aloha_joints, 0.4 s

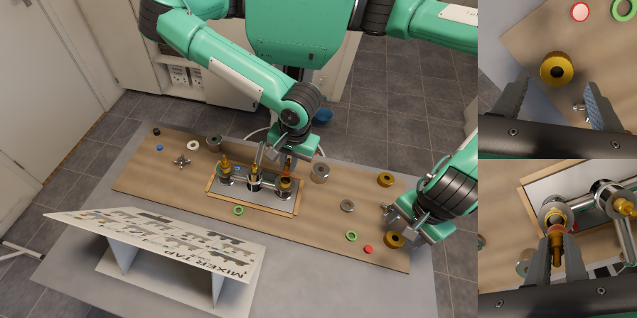R joints 107 4 -108 82 -70 77 84, 581 86 157, 0 -1 -100, -18 -98 1, 15. L joints 106 52 -123 87 -78 71 -14, 642 396 67, 0 -1 -100, -70 -72 0, 64. Torso joints 654. Base. Camera 993 107 730, -56 -21 -80, -30 95 -4
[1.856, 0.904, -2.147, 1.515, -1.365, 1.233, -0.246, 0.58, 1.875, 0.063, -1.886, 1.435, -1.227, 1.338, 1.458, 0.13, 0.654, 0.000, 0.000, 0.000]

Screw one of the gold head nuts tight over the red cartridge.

[1.856, 0.904, -2.147, 1.515, -1.364, 1.232, -0.247, 0.58, 1.854, 0.054, -1.899, 1.431, -1.244, 1.317, 1.464, 0.00, 0.654, 0.000, 0.000, 0.000]
